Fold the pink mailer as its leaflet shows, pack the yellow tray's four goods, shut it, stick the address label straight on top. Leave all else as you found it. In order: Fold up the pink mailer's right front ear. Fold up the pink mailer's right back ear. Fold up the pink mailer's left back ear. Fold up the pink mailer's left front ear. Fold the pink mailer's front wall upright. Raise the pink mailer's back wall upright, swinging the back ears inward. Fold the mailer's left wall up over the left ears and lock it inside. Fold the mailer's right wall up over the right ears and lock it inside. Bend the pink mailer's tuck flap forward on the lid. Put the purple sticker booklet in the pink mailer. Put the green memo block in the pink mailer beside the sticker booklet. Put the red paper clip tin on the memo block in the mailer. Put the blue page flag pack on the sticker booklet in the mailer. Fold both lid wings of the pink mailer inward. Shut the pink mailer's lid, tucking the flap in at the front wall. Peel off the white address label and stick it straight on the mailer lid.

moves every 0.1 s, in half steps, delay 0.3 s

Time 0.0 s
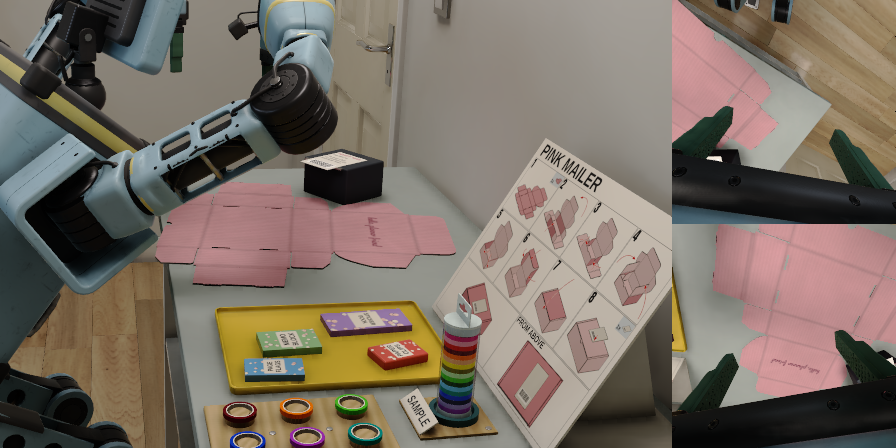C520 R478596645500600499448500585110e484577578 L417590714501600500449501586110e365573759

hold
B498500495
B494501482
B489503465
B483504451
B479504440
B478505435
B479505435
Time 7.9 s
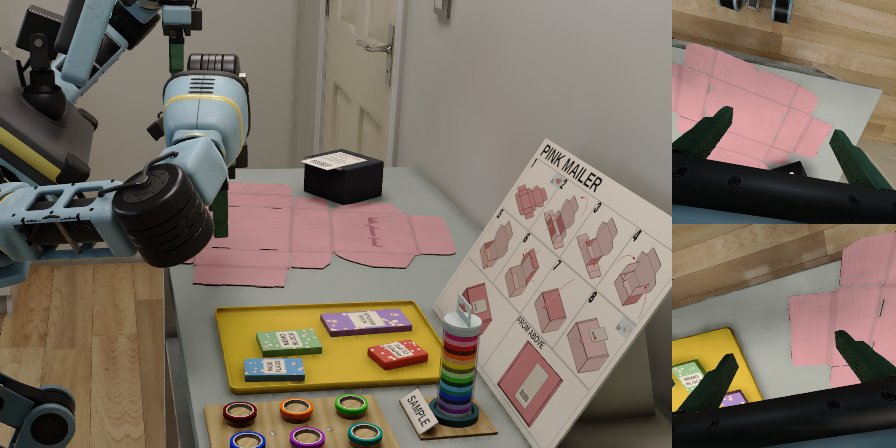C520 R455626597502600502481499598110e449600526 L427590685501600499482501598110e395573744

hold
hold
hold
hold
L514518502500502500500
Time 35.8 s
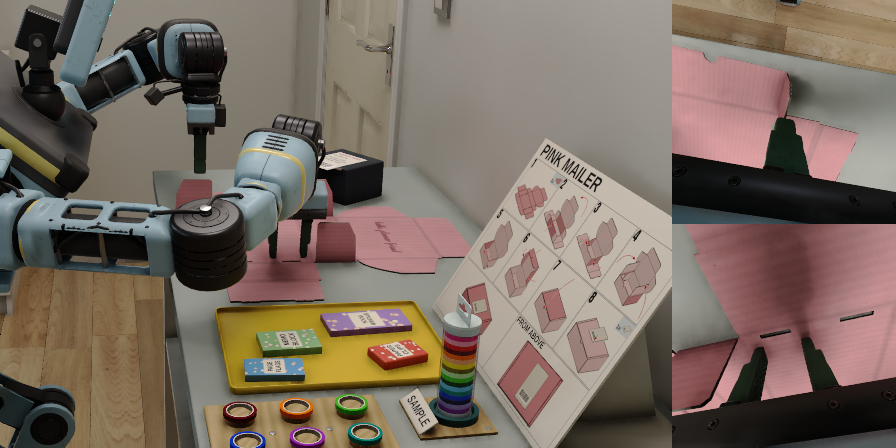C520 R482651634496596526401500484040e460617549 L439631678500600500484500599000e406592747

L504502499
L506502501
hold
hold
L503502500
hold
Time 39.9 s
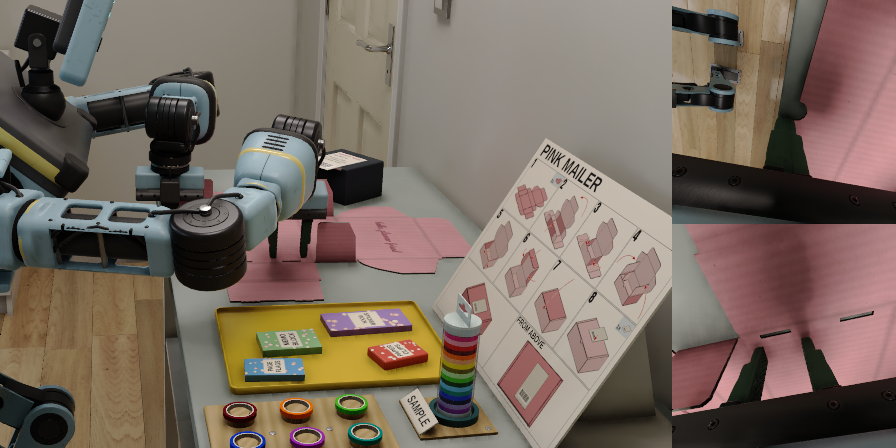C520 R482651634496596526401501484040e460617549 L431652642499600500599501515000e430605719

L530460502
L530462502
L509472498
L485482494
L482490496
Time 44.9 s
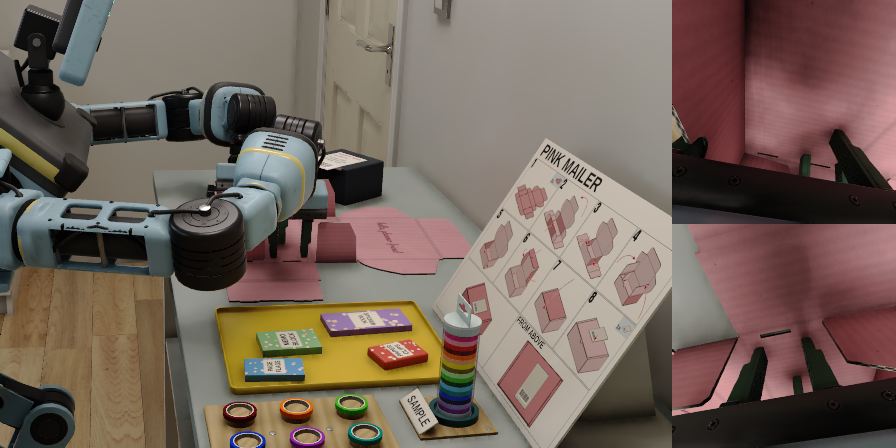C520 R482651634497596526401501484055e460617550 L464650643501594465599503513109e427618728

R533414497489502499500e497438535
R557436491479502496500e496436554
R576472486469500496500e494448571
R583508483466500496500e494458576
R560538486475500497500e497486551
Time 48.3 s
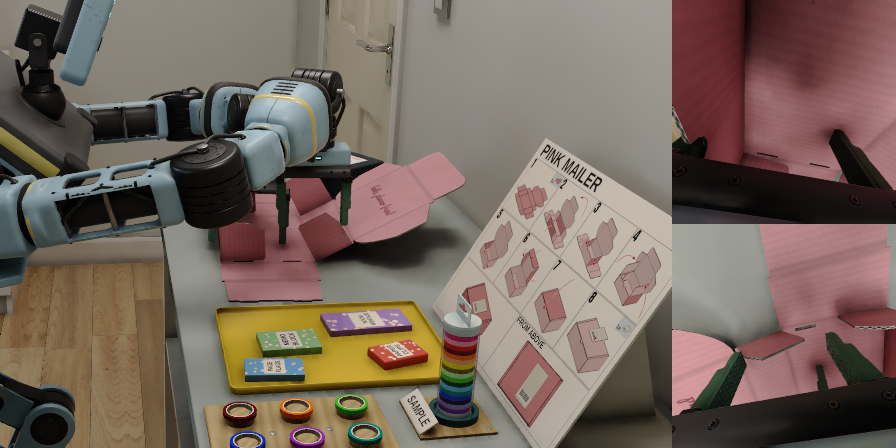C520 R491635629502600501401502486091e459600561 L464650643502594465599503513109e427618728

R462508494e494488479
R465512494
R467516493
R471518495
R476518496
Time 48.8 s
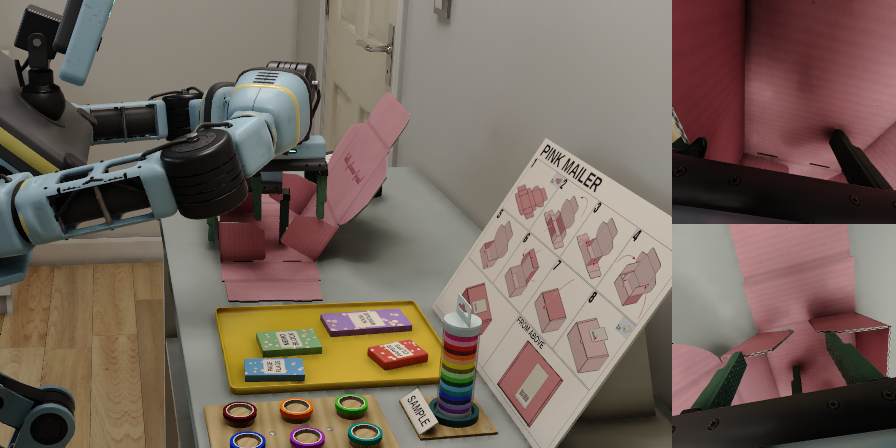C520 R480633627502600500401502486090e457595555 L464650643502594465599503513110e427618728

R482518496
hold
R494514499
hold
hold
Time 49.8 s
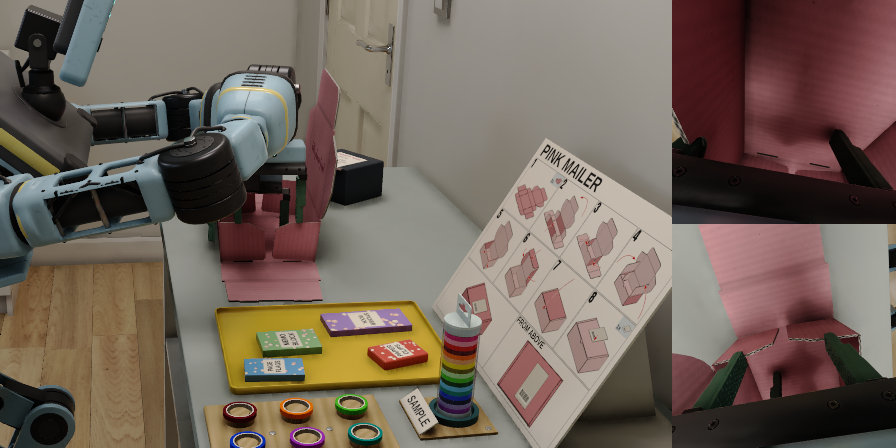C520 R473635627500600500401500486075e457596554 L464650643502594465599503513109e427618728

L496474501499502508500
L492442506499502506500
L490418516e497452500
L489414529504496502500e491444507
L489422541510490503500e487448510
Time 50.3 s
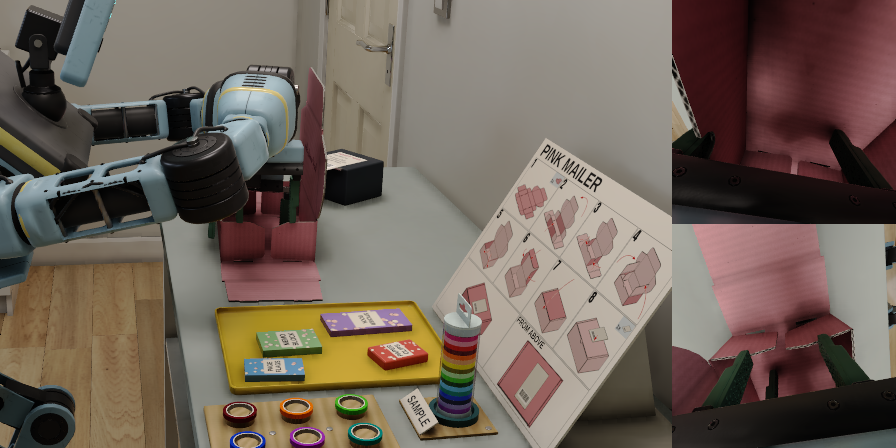C520 R472635628500600500401500486075e457596555 L464648644499594465599505512110e427617728

L489448564519476505500e479454522
L490472584528464506500e474458528
L490490597531456507500e470464533
L488496595532456505500e469470532
L492498580529462505500e471468525
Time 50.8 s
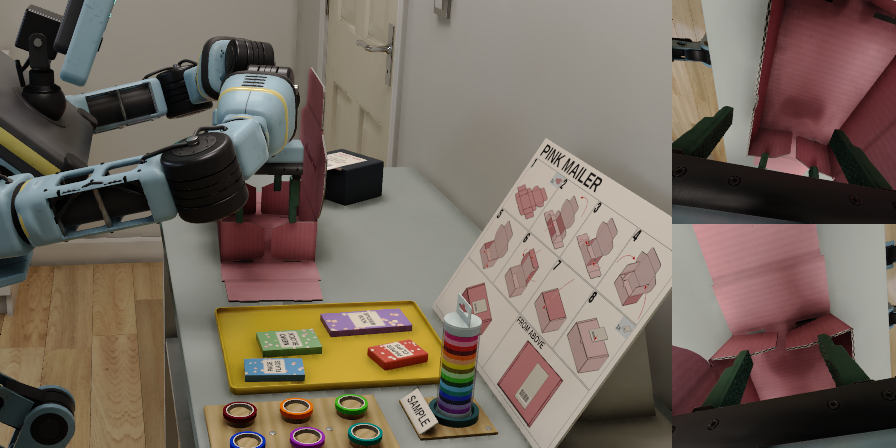C520 R472635628500600500401500486075e457596555 L460628653500596473598506521110e424604730

L494500558521472504500e475462514
L497500532510484503500
hold
hold
hold
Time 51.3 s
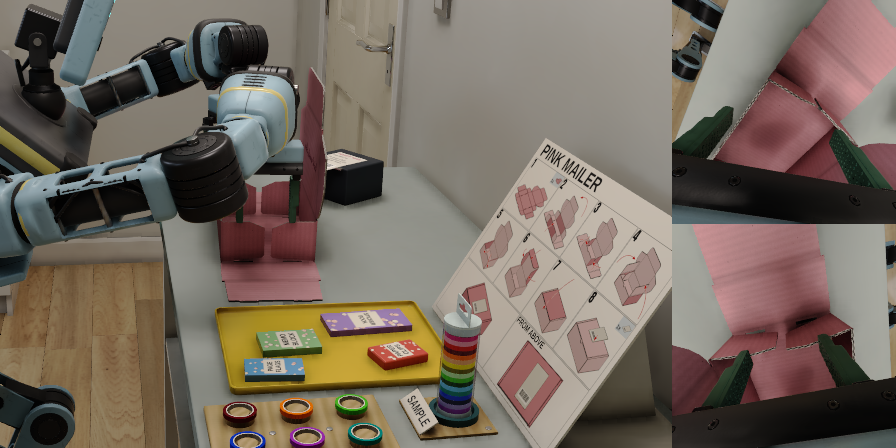C520 R472635628500600500401500486075e457596555 L457626676500600499582500557110e415594738

hold
L507502522501496502460
L513504546501486502460
L507506561500466500460
L497506568502450499460
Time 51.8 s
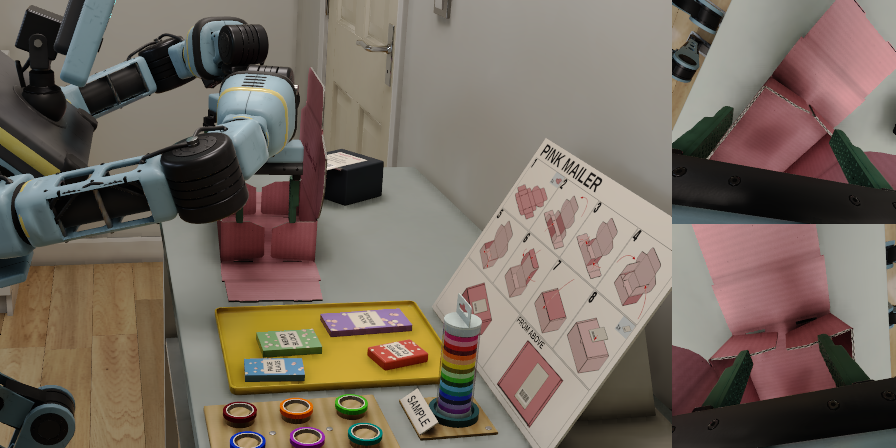C520 R472635629500600500401500486075e457596555 L457626677500600499582500557110e415594738

L492508567502442499460e460500539
L489510564500438500460e457500539
L492514567500438500460
L497520574500440500464
L504532580500444500500
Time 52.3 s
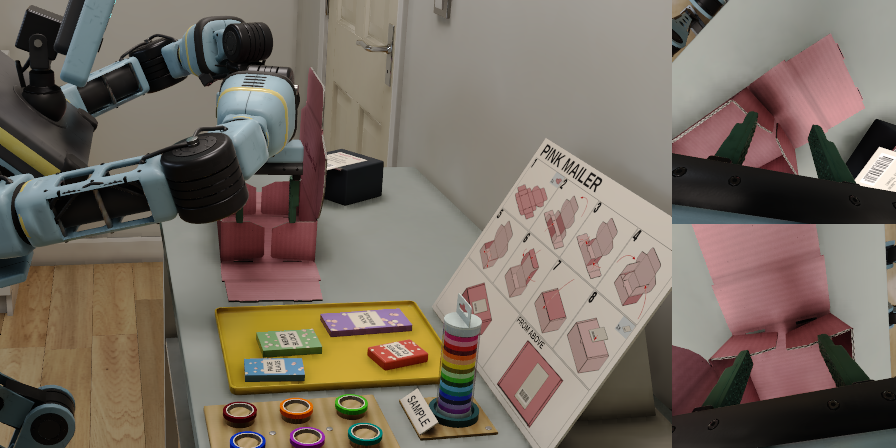C520 R472635629500600500401500486075e457596555 L458628694500600500553500585044e405596749

L513542584500448500500
L517550583500454500500
L518556575500462500500e473522521
L511568547501476502500
L505574519
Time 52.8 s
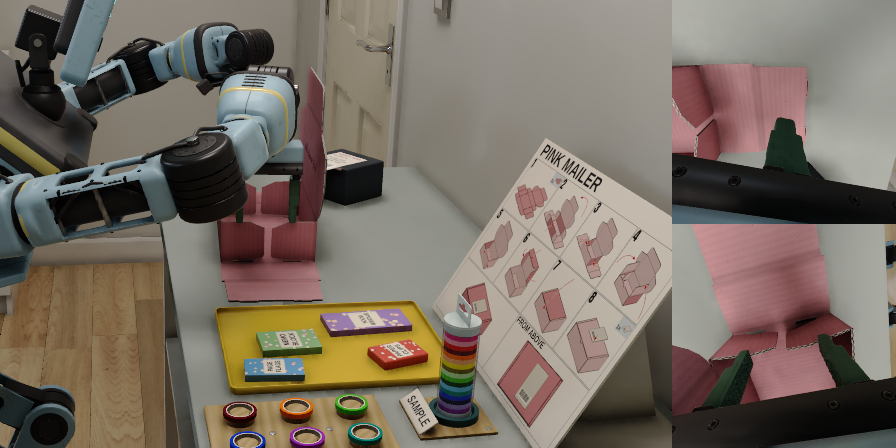C520 R472635629500600500401500486075e457596555 L459636715500600499502501600000e396602758

L501562504502498499500
L501538502
L502518499500500500500
hold
hold
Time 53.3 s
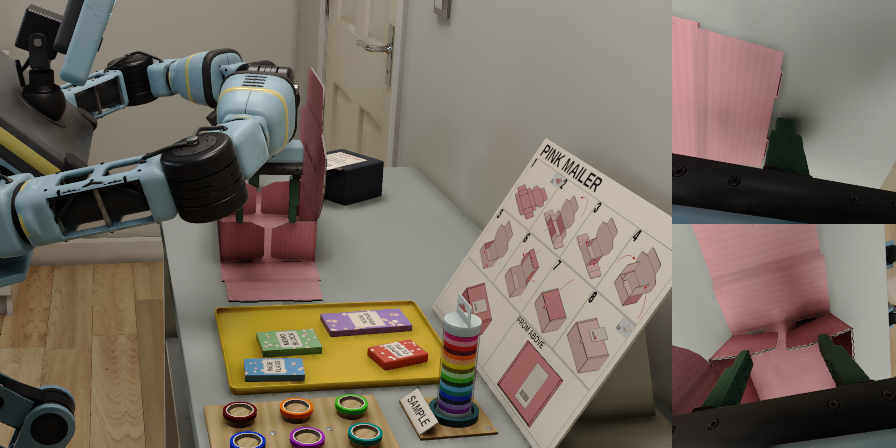C520 R472635629500600500401500486075e457596555 L460651724500600500486500599000e393608760

L501506492
L500504487
L502502483
L503502485
L503502490
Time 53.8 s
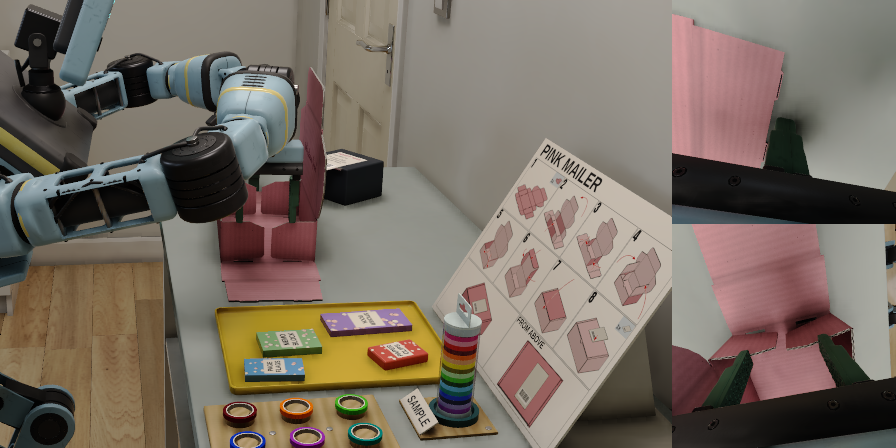C520 R472635629500600500401500486075e457596555 L460652724500600500486500599000e393608760

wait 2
L502500493
L501496492
L501490492
L503482490
L501476489
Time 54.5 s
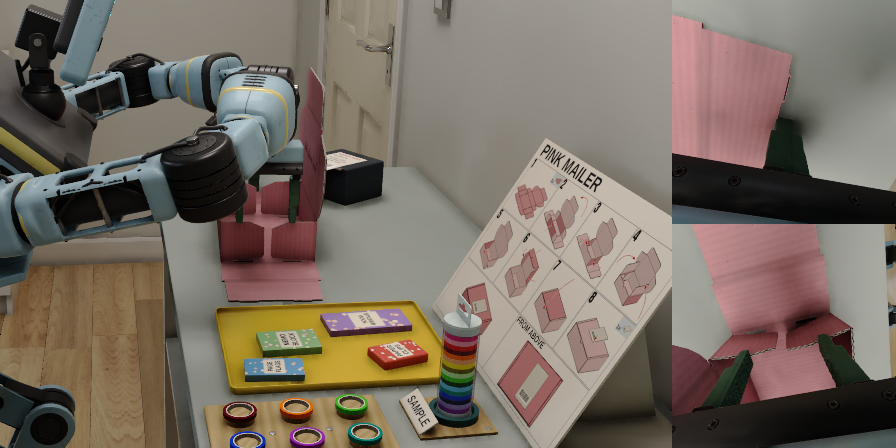C520 R472635629500600500401500486075e457596555 L461652722500600501486499599000e394608760

L503472485
L505468483e506482495
L506464478e511478489
L505462471497500500500e513478487
L508464461
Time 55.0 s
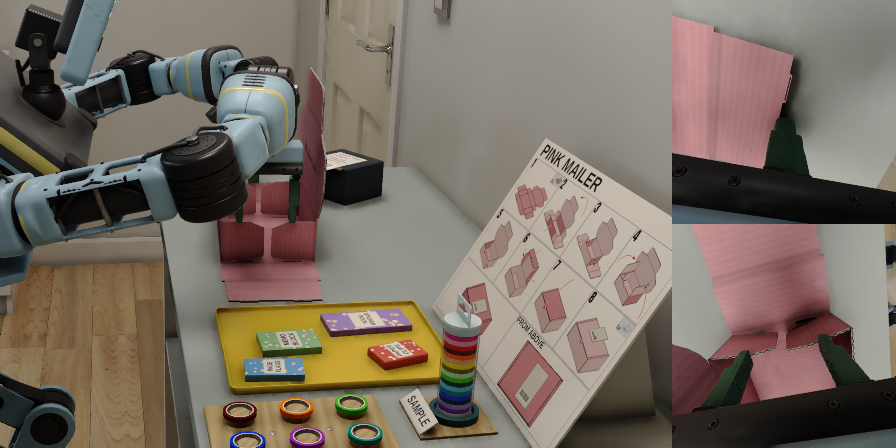C520 R472635629500600500401500486075e457596555 L461647721500600501486499599000e395606759

L507470454
L510478444
L510486439
L511498436
L512504440
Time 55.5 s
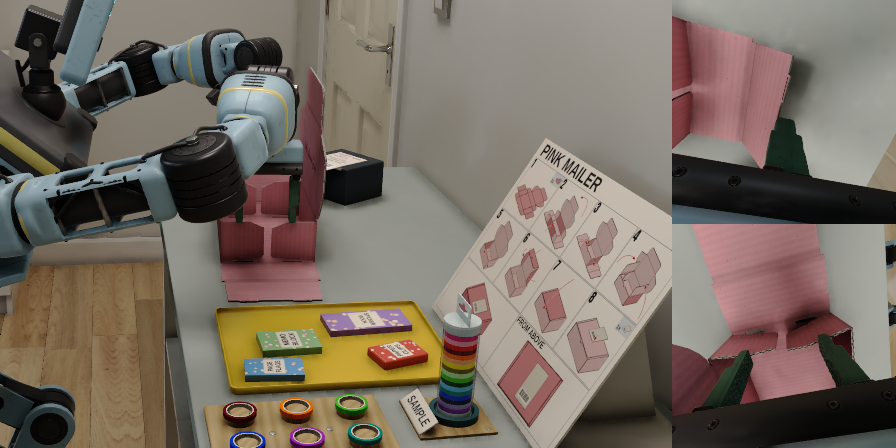C520 R472635629500600500401500487075e457596555 L462636712500600501485499599000e400600754

L510512444
L509518453e522498480
L505516471e513496487
L503508490
L498506517
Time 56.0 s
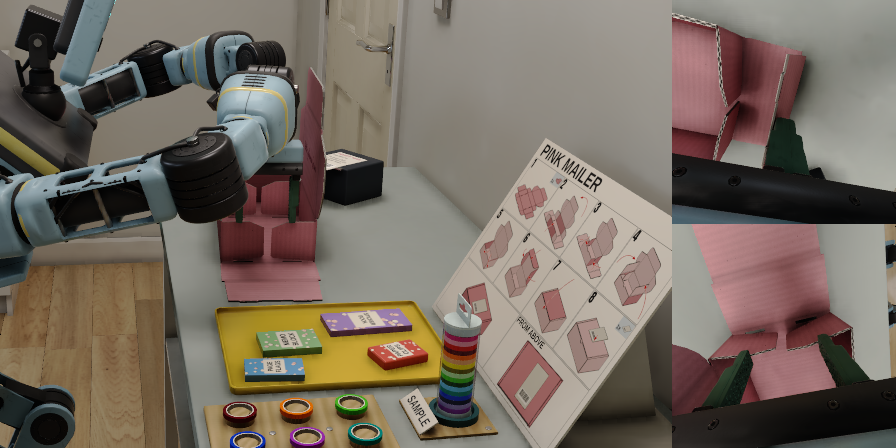C520 R472635629500600500401500487075e457596555 L464637698500600500486500599000e407599749

L496510537
L494518548
L495526545
L496538534
L497548522
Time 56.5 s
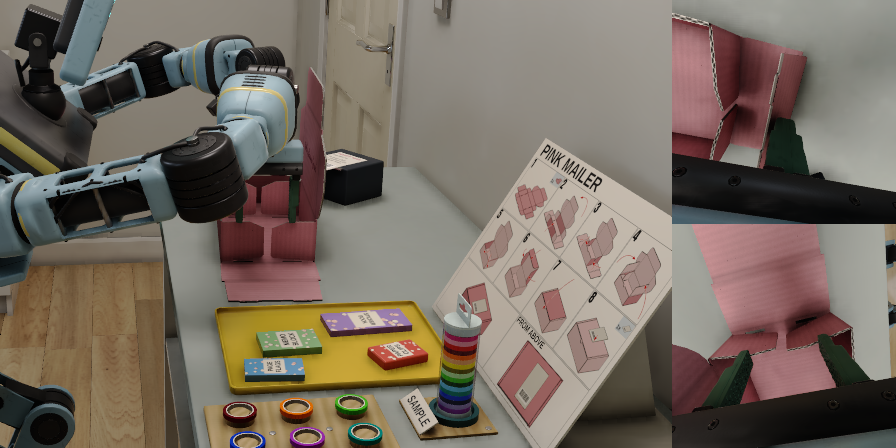C520 R472635629500600500401500487075e457596555 L463640701500600500486500599000e406600749

L498562514
L504548505
L503524498
L500516497
hold
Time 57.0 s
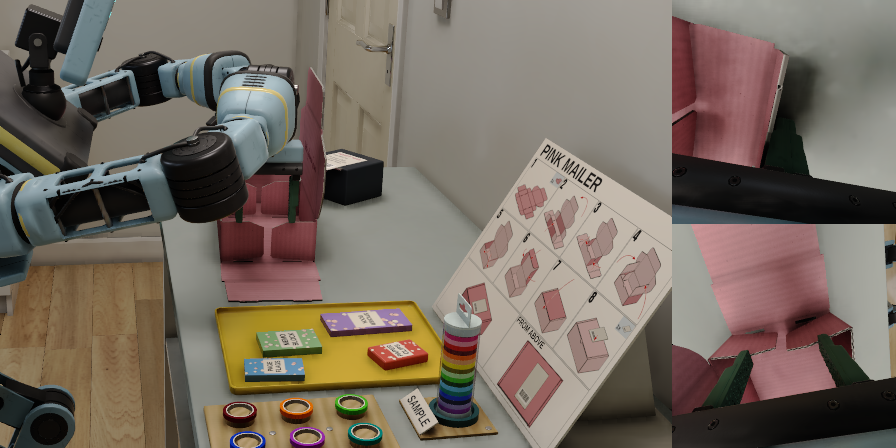C520 R472635629500600500401500487075e457596555 L463651708500600499486501599000e402606755

L502502496e503494498
Re500506497 L502502493e503492495
L503502488
L505502486
L503502490
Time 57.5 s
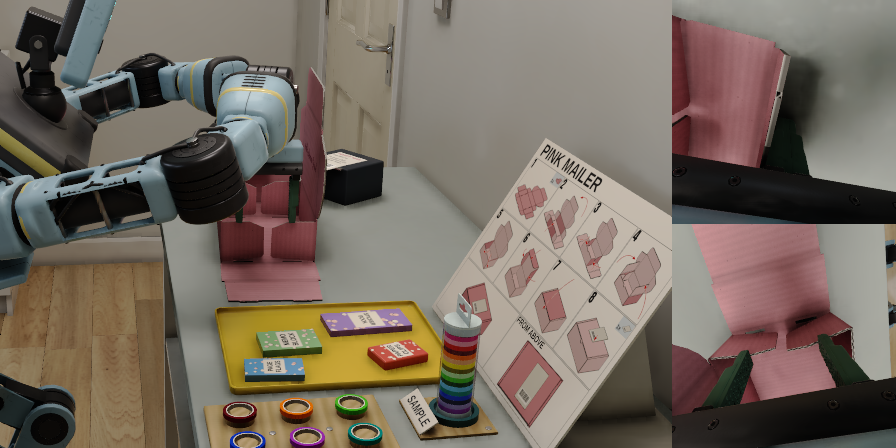C520 R472635629500600500401500487074e458597555 L463652707500600500485500599000e402606755

hold
hold
L502494496
L502486493
L502476493493500498500
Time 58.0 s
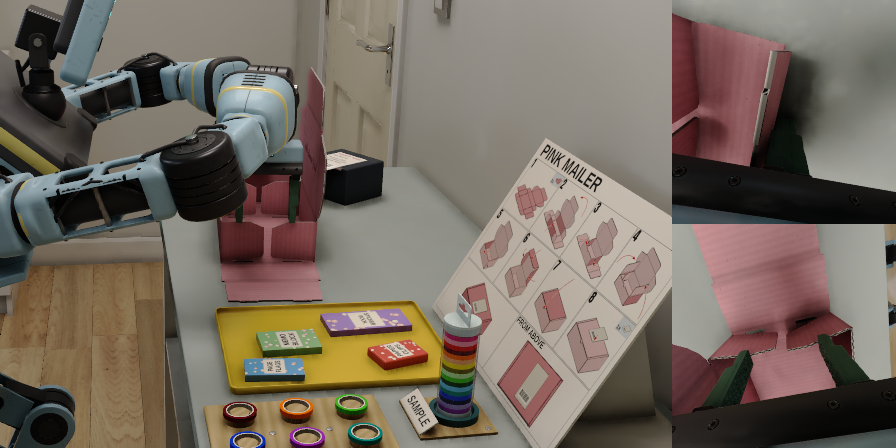C520 R472635629500600500401500487074e457596555 L463652705500600500485500599000e403606754

L504472492485500497500
L505468486475500497500
L505466481469500496500
L505466473465500494500
L505470471465500494500
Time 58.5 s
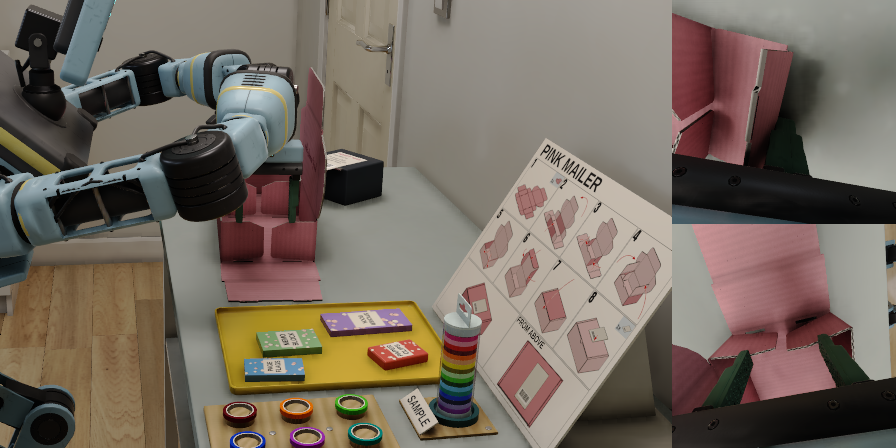C520 R472635629500600500401500487075e457596555 L463646703502599490486511598000e401605755

L506484478478500497500
L503496488
hold
hold
L497506522483500498540
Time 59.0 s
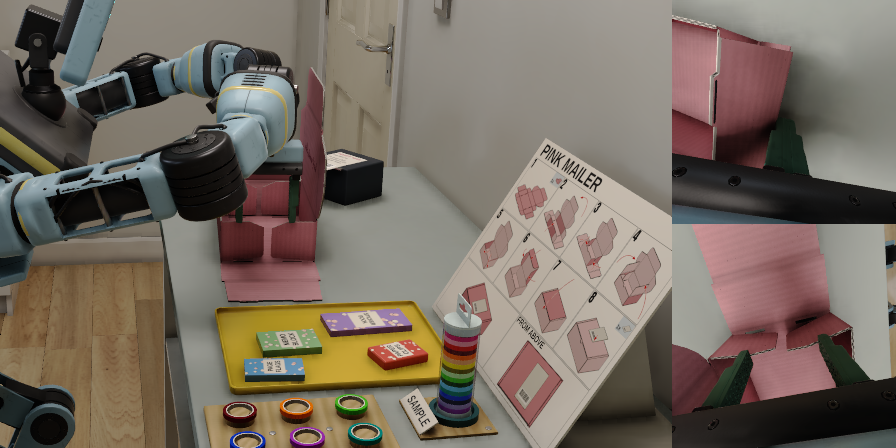C520 R472635629500600500401500487075e457596555 L464640699505595468486532594000e398607757

L494508548469500496540e446528535
L494504553465500494540e440524534
L496496537468500495536
L500486510479500496500
L505480486492500499500
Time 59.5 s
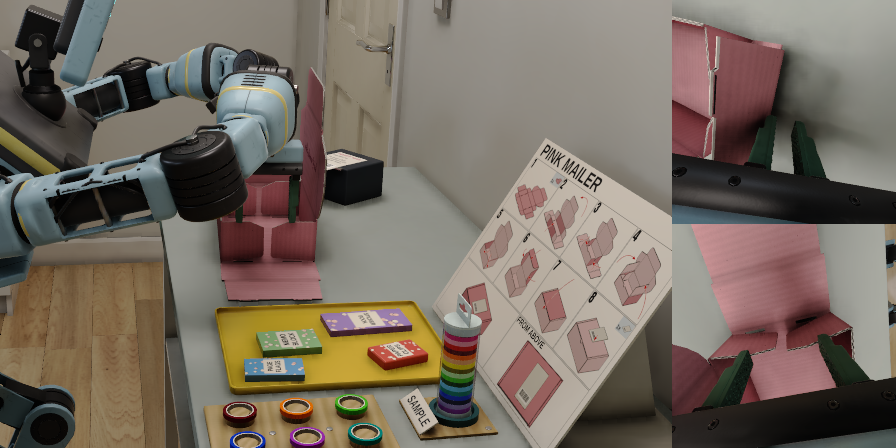C520 R472635629500600500401500487075e457596555 L463641706507587452488549586033e390612762

L508476465
L510478454
L509482447
L510486441
L512490437
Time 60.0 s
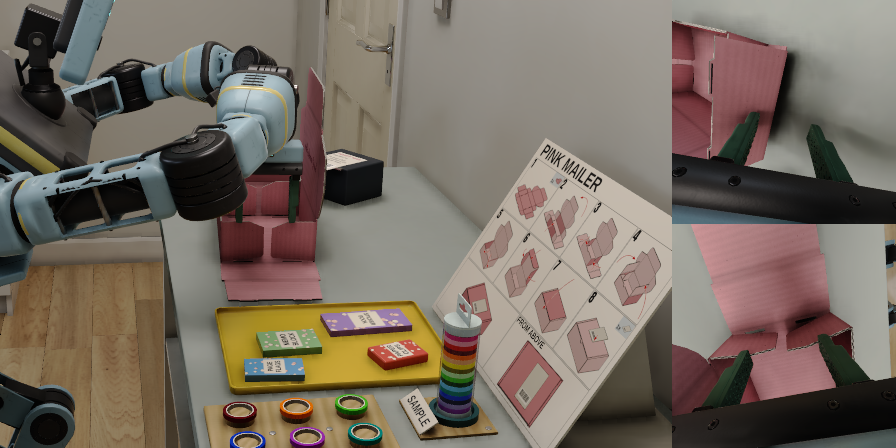C520 R472635629500600500401500487075e457595555 L463636702508582444488557581055e391612762

L512492437e531488481
L510496439e526486482
L510500444
L508502458506500501500
L506506472511500501500
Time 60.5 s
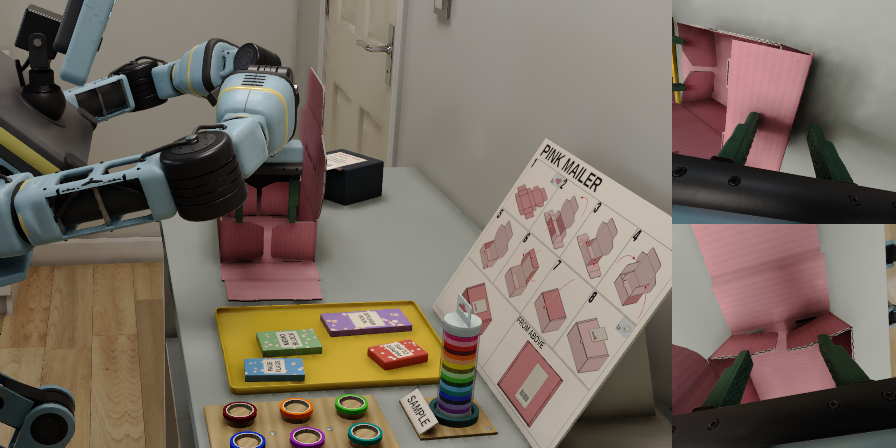C520 R472635629500600500401500487075e457596555 L466633686508582444488557581055e399609757

L505512481523498500500
L505518486532496498500
L504520492537494492500
L503522498540494486500
L506524501539494482500e511468481
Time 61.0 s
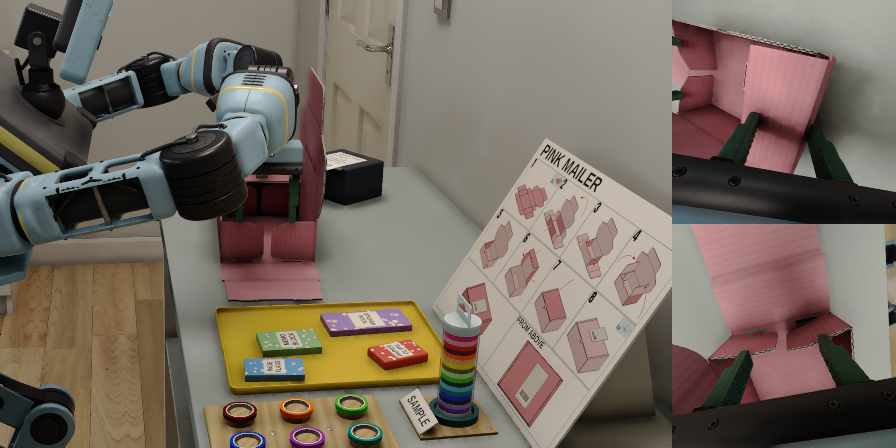C520 R472635629500600500401500487075e457595555 L467634678509589455487546588055e405606753

L511526501537494479500e509470483
L512526506531494475500
L513524507527496473500
L514524512526498472500
L515522513525498473500
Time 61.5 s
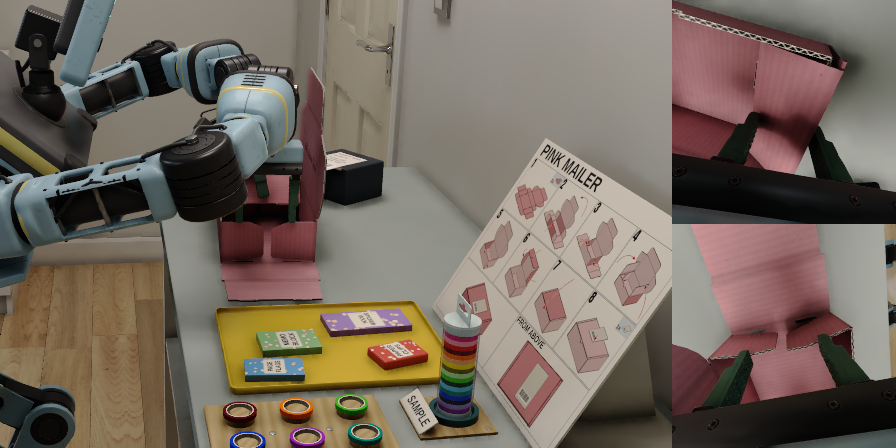C520 R472635629500600500401500487075e457596555 L468640678526596489486515598055e409598747

L515516513522500473500
L515510513519500475500
L511506514516500482500
L505502513515500490500e501486494
L503500508509500495500e501488494
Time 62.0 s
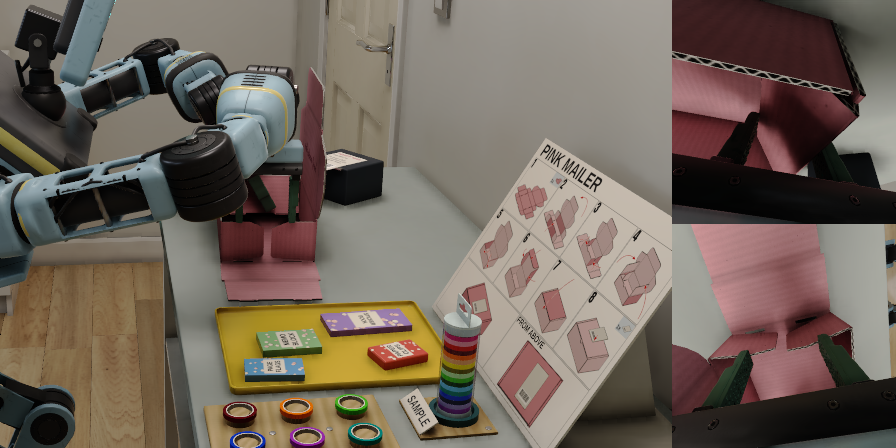C520 R472635629500600500401500487074e457596555 L472645680550586509486497599055e410596745

hold
hold
hold
L501502504501500502460
L501502504501500502460
L501502504501498502460
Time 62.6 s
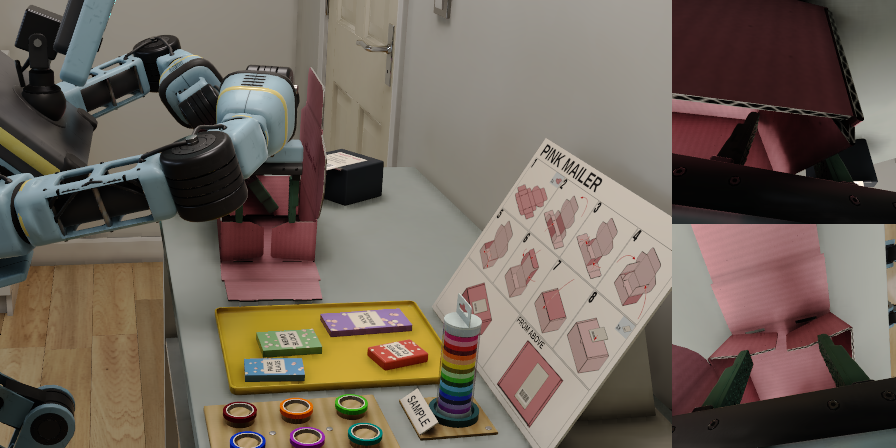C520 R472635629500600500401500487074e457596555 L472645682556581516486490599055e411595744

hold
hold
L502504499503500500493
L503506500504500502500
L501510502
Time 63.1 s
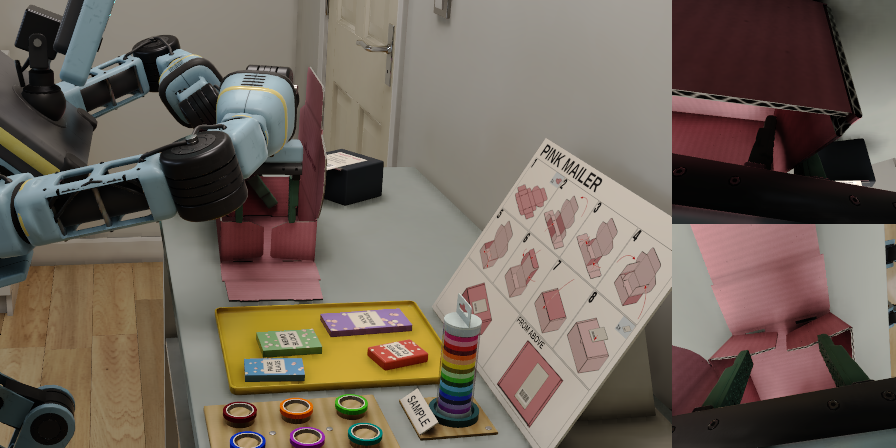C520 R472635629500600500401500487075e457596555 L472645683556581515486491599016e410595745

L502516503
L501524504
L501532504505498503507
L501538502505498503500
L501540502
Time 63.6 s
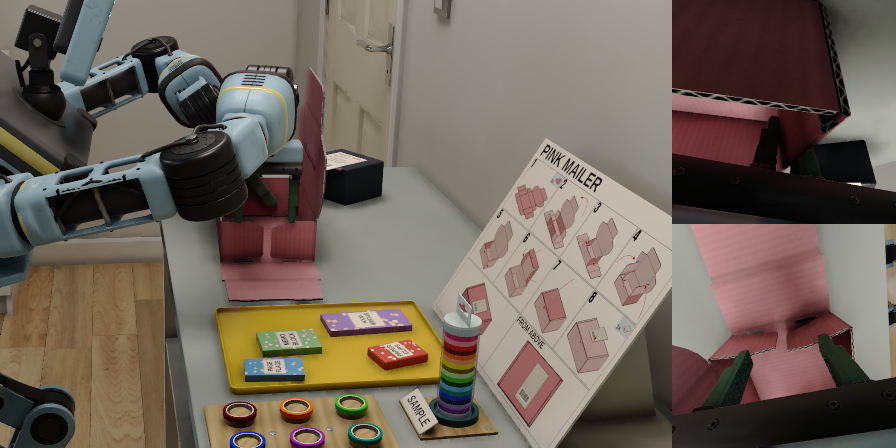C520 R472635629500600500401500487075e457596555 L472645683557581514487492599013e409596746

L501540502
L501544502
L501546502
hold
L503542500
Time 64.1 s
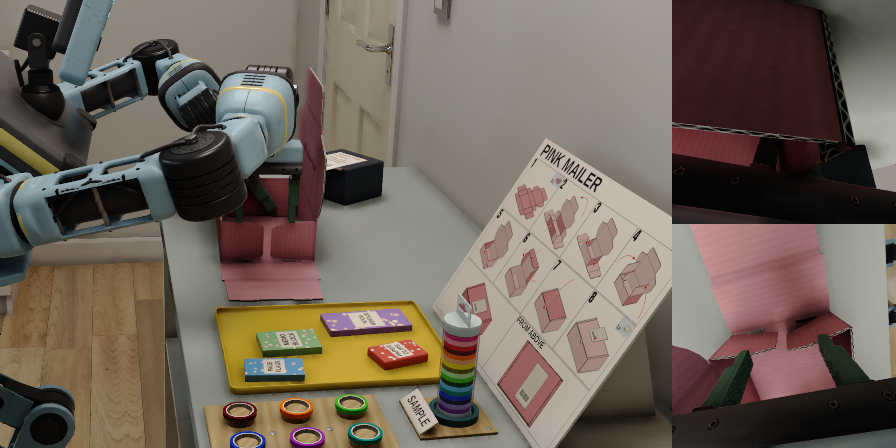C520 R472635629500600501401500487074e457596555 L472647683556582514486492599013e410597746

L504534502
L504520502
L504512502
hold
hold
